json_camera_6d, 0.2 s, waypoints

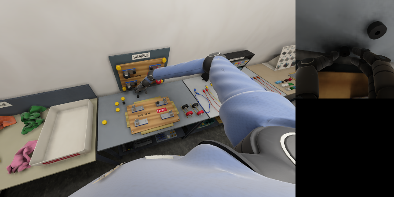R -95 -100 1131, -33 18 93, -86 36 -37, 35, tips 0 -29 175, 15 29 177, -15 28 178. Camera 866, 0 -61 -79
{"arm": {"position": [-0.095, -0.100, 1.131], "rotation": [0.402, 0.915, -0.035, -0.856, 0.362, -0.369], "gripper": 0.035, "thumb": [0.000, -0.029, 0.175], "index": [0.015, 0.029, 0.177], "middle": [-0.015, 0.028, 0.178]}}

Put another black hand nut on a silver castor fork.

{"arm": {"position": [-0.095, -0.099, 1.131], "rotation": [0.404, 0.914, -0.036, -0.856, 0.363, -0.369], "gripper": 0.041, "thumb": [0.000, -0.032, 0.177], "index": [0.015, 0.031, 0.178], "middle": [-0.015, 0.031, 0.178]}}
